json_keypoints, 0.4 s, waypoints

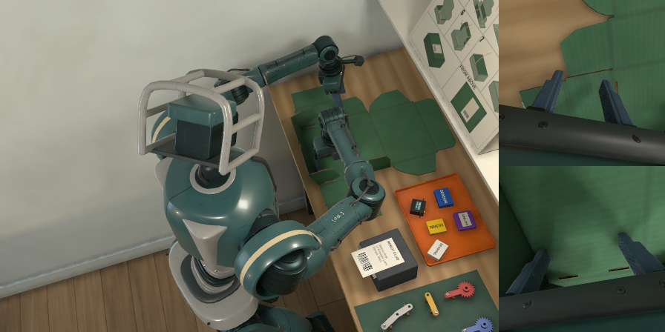R 424 139 15, 0 -1 -100, 95 -31 0, 94. L 574 325 40, 11 -13 -99, -68 -74 2, 51. Base. Camera -161 -821 1591, 19 57 -80, 85 -50 -16
{"right": {"points": [424.2, 139.9, 134.7, 369.9, 156.9, 14.6, 478.4, 121.6, 14.8]}, "left": {"points": [561.4, 341.1, 158.2, 550.4, 299.4, 40.8, 598.1, 351.3, 39.1]}, "base": [0.0, 0.0, 0.000]}

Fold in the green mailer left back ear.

{"right": {"points": [423.4, 140.4, 116.8, 369.7, 157.3, -3.7, 478.5, 121.3, -2.7]}, "left": {"points": [591.8, 332.7, 144.8, 595.7, 282.4, 30.3, 621.6, 347.7, 24.2]}, "base": [-0.1, 0.1, 0.000]}
